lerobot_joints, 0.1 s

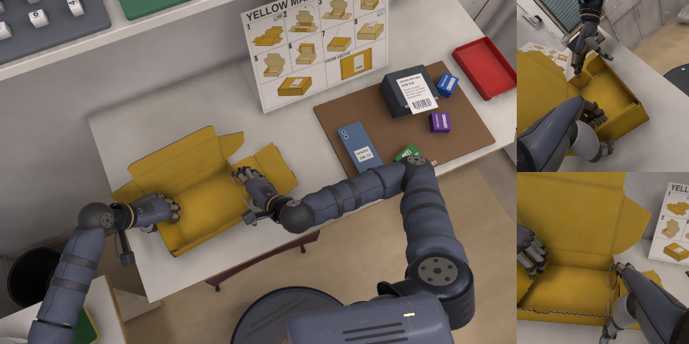R joints 51 37 -76 129 18 -83 109, 454 -28 907, 12 46 -88, 97 -26 -1, 96, tips -10 -3 119, 22 129 107, 3 131 107, -12 131 105, -31 125 83. L joints 69 50 -77 94 105 -64 -54, 510 168 901, 0 2 -100, -1 100 2, 35, tips 15 -22 124, 21 -72 125, 3 -73 126, -12 -72 122, -27 -74 110. Torso joints 695. Base. Camera 173 81 1945, 31 -18 -94, -49 -87 0
{"right_j1.pos": 50.8, "right_j2.pos": 36.7, "right_j3.pos": -75.6, "right_j4.pos": 129.2, "right_j5.pos": 18.0, "right_j6.pos": -82.8, "right_j7.pos": 108.8, "right_grip.pos": 100, "right_thumb_x.pos": -10.2, "right_thumb_y.pos": -3.4, "right_thumb_z.pos": 118.8, "right_index_x.pos": 21.9, "right_index_y.pos": 129.4, "right_index_z.pos": 107.4, "right_middle_x.pos": 2.8, "right_middle_y.pos": 131.4, "right_middle_z.pos": 107.3, "right_ring_x.pos": -12.5, "right_ring_y.pos": 130.7, "right_ring_z.pos": 104.6, "right_little_x.pos": -30.8, "right_little_y.pos": 125.2, "right_little_z.pos": 83.0, "left_j1.pos": 68.6, "left_j2.pos": 49.8, "left_j3.pos": -76.9, "left_j4.pos": 93.6, "left_j5.pos": 104.6, "left_j6.pos": -64.2, "left_j7.pos": -54.4, "left_grip.pos": 37, "left_thumb_x.pos": 14.9, "left_thumb_y.pos": -22.1, "left_thumb_z.pos": 124.4, "left_index_x.pos": 21.3, "left_index_y.pos": -72.1, "left_index_z.pos": 125.2, "left_middle_x.pos": 3.3, "left_middle_y.pos": -72.5, "left_middle_z.pos": 125.7, "left_ring_x.pos": -12.4, "left_ring_y.pos": -72.0, "left_ring_z.pos": 121.9, "left_little_x.pos": -27.4, "left_little_y.pos": -74.3, "left_little_z.pos": 109.6, "t1.pos": 695.2, "forward.pos": 0.0, "left.pos": 0.0, "turn_left.pos": 0.0}

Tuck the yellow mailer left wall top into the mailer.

{"right_j1.pos": 50.7, "right_j2.pos": 36.8, "right_j3.pos": -75.4, "right_j4.pos": 128.6, "right_j5.pos": 19.0, "right_j6.pos": -82.3, "right_j7.pos": 108.8, "right_grip.pos": 100, "right_thumb_x.pos": -10.4, "right_thumb_y.pos": -2.5, "right_thumb_z.pos": 119.0, "right_index_x.pos": 17.5, "right_index_y.pos": 129.3, "right_index_z.pos": 107.1, "right_middle_x.pos": 5.1, "right_middle_y.pos": 127.6, "right_middle_z.pos": 109.7, "right_ring_x.pos": -12.4, "right_ring_y.pos": 130.8, "right_ring_z.pos": 104.5, "right_little_x.pos": -30.4, "right_little_y.pos": 125.3, "right_little_z.pos": 82.9, "left_j1.pos": 68.9, "left_j2.pos": 49.0, "left_j3.pos": -78.0, "left_j4.pos": 93.5, "left_j5.pos": 102.2, "left_j6.pos": -64.6, "left_j7.pos": -53.3, "left_grip.pos": 35, "left_thumb_x.pos": 14.8, "left_thumb_y.pos": -22.0, "left_thumb_z.pos": 124.4, "left_index_x.pos": 21.4, "left_index_y.pos": -71.0, "left_index_z.pos": 125.3, "left_middle_x.pos": 3.4, "left_middle_y.pos": -70.8, "left_middle_z.pos": 125.7, "left_ring_x.pos": -12.4, "left_ring_y.pos": -72.5, "left_ring_z.pos": 122.0, "left_little_x.pos": -27.3, "left_little_y.pos": -74.2, "left_little_z.pos": 109.5, "t1.pos": 694.9, "forward.pos": 0.1, "left.pos": 0.0, "turn_left.pos": 0.0}
